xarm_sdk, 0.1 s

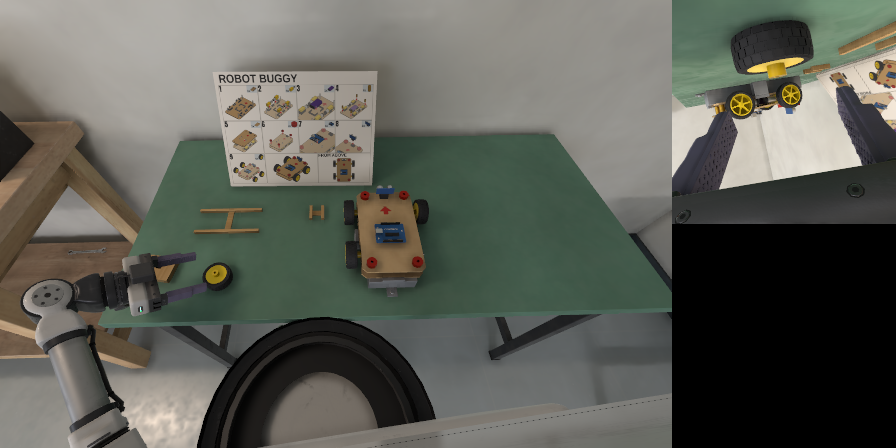R 558 258 67, 36 -83 -42, 92 40 0, 75. Base. Head -7 54. Camera 242 -9 634, 58 -7 -81, -13 -99 0
arm.set_servo_cartesian([557.6, 258.1, 66.7, -179.4, 65.1, 113.9])
arm.set_gripper_position(583)
base.move(0.0, 0.0, 0.0)
head.move(-7.4, 54.3)

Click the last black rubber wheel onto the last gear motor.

arm.set_servo_cartesian([559.3, 251.3, 41.3, -179.3, 65.0, 114.0])
base.move(0.1, 0.0, 0.0)
